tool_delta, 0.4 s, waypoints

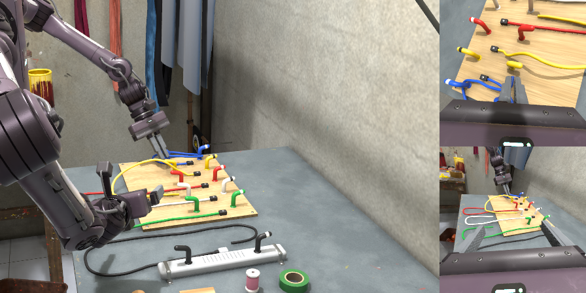R -168 546 1034, 12 24 96, 96 -28 -5, 110. L -149 652 1501, 47 82 -32, -81 27 -52, 6. Base. Camera 1466, 1 38 92, 100 -3 0

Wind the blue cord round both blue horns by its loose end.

R500500500500500500500 L492579480499497502495 B500500500
